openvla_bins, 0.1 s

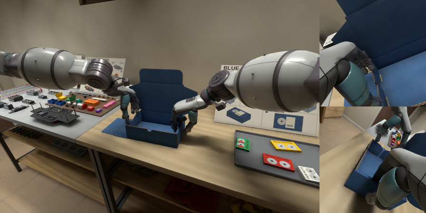R 90 98 655, -10 87 49, -93 -25 25, 7, tips 21 38 153, 24 78 155, 8 54 96. L -134 38 720, 15 91 39, -24 41 -88, 75, tips 21 -9 153, 30 -105 154, 6 -106 155. Base. Camera 1279, -4 -90 -43

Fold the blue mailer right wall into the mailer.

128 125 126 127 129 127 26 128 127 128 128 128 128 128 128 128 128 128 128 128 128 128 161 128 128 128 128 128 128 128 128 128 128 128 128
